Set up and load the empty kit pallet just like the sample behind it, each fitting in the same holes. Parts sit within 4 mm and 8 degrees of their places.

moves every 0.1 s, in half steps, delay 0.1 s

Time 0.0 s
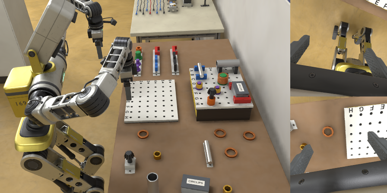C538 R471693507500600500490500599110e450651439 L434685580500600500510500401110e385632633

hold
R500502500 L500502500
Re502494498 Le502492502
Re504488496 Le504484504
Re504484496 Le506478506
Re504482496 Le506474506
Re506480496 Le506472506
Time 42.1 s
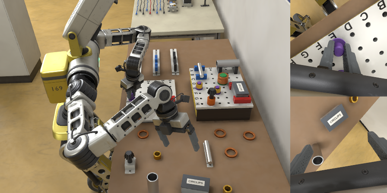C538 R520692423530594483578466447110e445667400 L469735551485598515573500569018e486681614

L500516500
L500514500
hold
hold
L500504500500500500511
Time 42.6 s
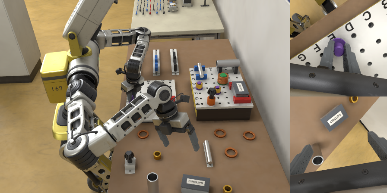C538 R520692423530594483578466447110e445666400 L469738551485598516573500569018e486683614

hold
hold
hold
L500496500
L500482500
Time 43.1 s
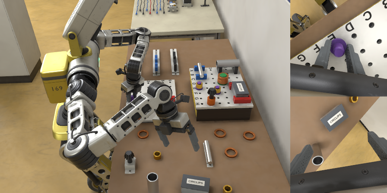C538 R520692423530594483578466447110e445667400 L469739551485598516573500569029e486683614

L500468500
L502456500
L504452508
L516464537498500498500
L530484573498500498524
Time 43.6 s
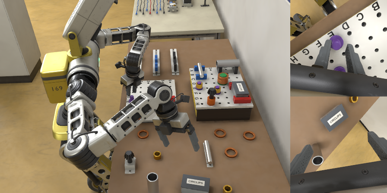C538 R520692423530594483578466447110e445667400 L470729552486598515573500569029e486678614

L544494608496500496500
L549494630496500496500
L545494638496500494500
L539496638496500494500
L531496637496500494500
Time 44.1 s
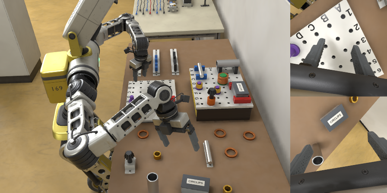C538 R520692423530594483578466447110e445667400 L481727583490599511572500569053e465675642

L525496633496500496500
L517496629496500496500
L509496626496500494500
L499496624496500494500
L492498621496500494500
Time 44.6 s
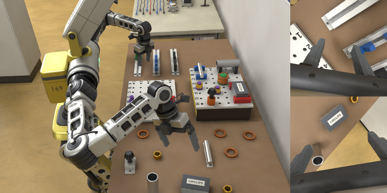C538 R520692423530594483578466447110e445667400 L485725618494600506572500569053e433671657

L484498617496500494500
L478498615
L470498608498502496500
L467500598496502494500
L472502572e454498494
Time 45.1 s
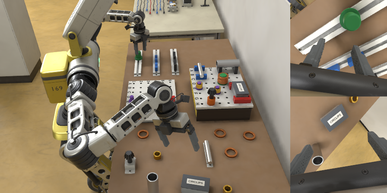C538 R520692423530594483578466447110e445667400 L479725649498600501572500569053e411668658

L480502545498500498500e476502497
L491502521e490504501
hold
hold
hold
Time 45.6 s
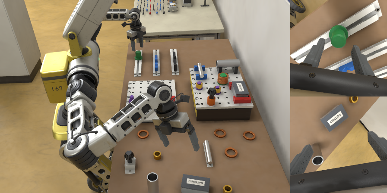C538 R520692423530594483578466447110e445666400 L476725658500600500572500569053e404668656

hold
hold
L500498498
hold
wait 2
L500518500
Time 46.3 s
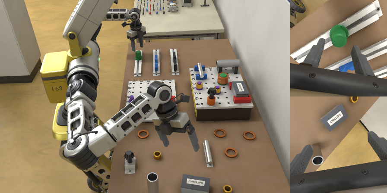C538 R520692423530594483578466447110e445667400 L476725657500600500573500569053e404668656

L500536500
L500552500
L500556502
L500544500
L500526500500500500460
